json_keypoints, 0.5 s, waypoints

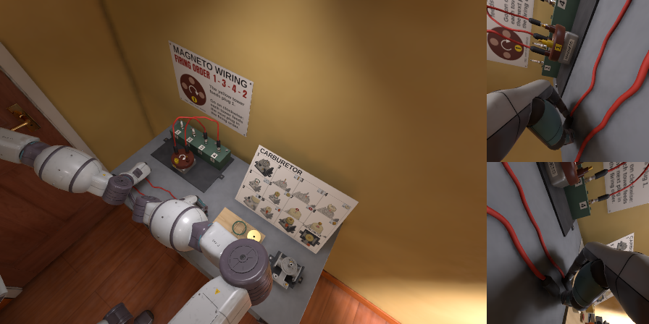R 613 75 18, 14 -63 -76, 98 17 4, 14, tips 19 34 153, 23 83 155, 9 54 93. L 541 462 18, -6 64 -76, -99 -16 -5, 14, tips 19 -34 153, 23 -83 155, 9 -54 93. Base. Camera 454 -230 953, 45 34 -83, 68 -73 8
{"right": {"points": [596.3, 151.6, 109.1, 596.5, 72.6, 17.3, 629.9, 78.3, 18.7], "thumb": [18.8, 34.2, 153.3], "index": [22.8, 82.6, 154.7], "middle": [8.7, 54.4, 92.6]}, "left": {"points": [548.8, 384.2, 109.1, 524.4, 458.8, 16.8, 558.0, 464.2, 18.5], "thumb": [18.5, -34.3, 152.6], "index": [22.7, -83.4, 154.7], "middle": [9.0, -54.1, 93.2]}, "base": [0.0, 0.0, 0.000]}

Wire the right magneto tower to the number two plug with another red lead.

{"right": {"points": [596.3, 150.8, 105.2, 603.4, 73.1, 13.5, 623.1, 76.4, 14.3], "thumb": [21.7, 41.7, 153.3], "index": [23.7, 77.0, 155.0], "middle": [8.7, 54.5, 92.0]}, "left": {"points": [548.6, 385.5, 105.3, 531.1, 460.9, 13.1, 550.8, 464.0, 14.1], "thumb": [21.3, -40.0, 153.4], "index": [23.6, -77.6, 155.0], "middle": [8.9, -54.3, 92.7]}}
